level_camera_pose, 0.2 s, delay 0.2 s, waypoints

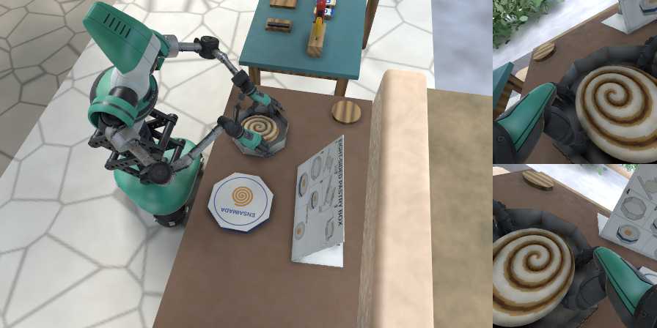R -27 1385 959, 5 98 20, 95 1 -32, 66, tips 14 6 124, 24 87 125, 7 87 125, -18 144 97, -39 124 85. L 9 1384 1122, -4 98 -21, -99 -2 11, 65, tips 15 -7 124, 23 -86 126, 7 -86 125, -17 -145 97, -38 -123 85. Base. Camera 1405, -4 85 53, 100 5 0
R493846490505598520595501468066t500500500i500500500m500500500r500500500l500500500 L502846531496598479401498511065t500500500i500500500m500500500r500500500l500500500 B500500500

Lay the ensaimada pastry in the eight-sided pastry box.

R493847489504598518595502468065 L502847531496598482401498511065t501500500i500499500m499499501
